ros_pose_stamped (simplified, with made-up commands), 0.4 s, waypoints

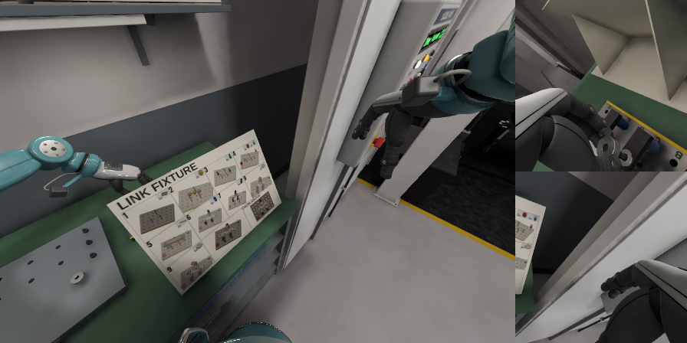R 405 -208 358, 0 0 -100, 100 0 0, 96, tips 15 -12 123, 21 106 124, 4 106 125. L 477 398 116, 0 0 -100, -52 85 0, 21, tips 15 -29 124, 24 -65 125, 6 -64 126. Base. Camera 134 2 557, 72 2 -69, 3 -100 0
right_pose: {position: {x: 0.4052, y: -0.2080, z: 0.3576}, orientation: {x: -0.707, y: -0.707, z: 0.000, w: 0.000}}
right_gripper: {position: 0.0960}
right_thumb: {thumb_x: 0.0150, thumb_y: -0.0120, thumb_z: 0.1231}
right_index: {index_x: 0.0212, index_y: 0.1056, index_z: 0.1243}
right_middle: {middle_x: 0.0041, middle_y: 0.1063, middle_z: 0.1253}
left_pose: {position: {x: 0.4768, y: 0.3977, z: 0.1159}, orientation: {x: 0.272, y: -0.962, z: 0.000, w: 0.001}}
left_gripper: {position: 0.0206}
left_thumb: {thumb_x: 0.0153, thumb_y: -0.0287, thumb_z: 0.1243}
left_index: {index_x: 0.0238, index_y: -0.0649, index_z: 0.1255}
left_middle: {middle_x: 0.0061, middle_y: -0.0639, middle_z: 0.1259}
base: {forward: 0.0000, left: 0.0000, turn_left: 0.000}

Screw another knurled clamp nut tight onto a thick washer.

right_pose: {position: {x: 0.4052, y: -0.2080, z: 0.3575}, orientation: {x: -0.707, y: -0.707, z: 0.000, w: 0.000}}
left_pose: {position: {x: 0.4775, y: 0.3973, z: 0.1062}, orientation: {x: 0.264, y: -0.965, z: -0.002, w: 0.000}}
left_gripper: {position: 0.0065}
left_thumb: {thumb_x: 0.0162, thumb_y: -0.0378, thumb_z: 0.1218}
left_index: {index_x: 0.0230, index_y: -0.0600, index_z: 0.1243}
left_middle: {middle_x: 0.0058, middle_y: -0.0589, middle_z: 0.1237}
base: {forward: 0.0001, left: -0.0002, turn_left: 0.000}
